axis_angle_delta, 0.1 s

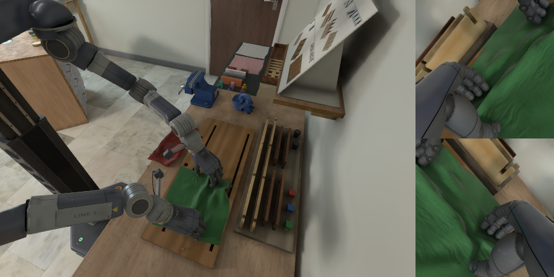R 638 -74 36, 0 0 -100, 95 31 0, 50, tips 14 14 125, 21 81 125, 4 79 125, -13 79 122, -28 81 109. L 629 112 36, 1 0 -100, -95 31 -1, 51, tips 14 -13 124, 21 -80 125, 4 -79 125, -13 -79 122, -28 -81 109. Base. Camera 776 -279 720, -23 64 -74, 94 35 1

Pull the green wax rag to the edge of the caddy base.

right position: -0.2 -0.1 -0.5; rotation: -0.87 0.48 -0.15 0.1; gripper: 4.2; thumb: 0.1 0.8 -0.1; index: 0.0 -0.4 0.0; middle: 0.0 -0.2 0.0; ring: 0.0 -0.5 0.0; little: 0.0 -0.5 0.0
left position: -0.1 0.1 -0.6; rotation: 0.20 0.93 0.31 0.2; gripper: 3.5; thumb: 0.1 -1.5 -0.1; index: 0.0 0.6 0.0; middle: 0.0 0.3 0.0; ring: 0.0 0.5 0.0; little: 0.0 0.5 0.0
base: 0.0 0.0 0.0
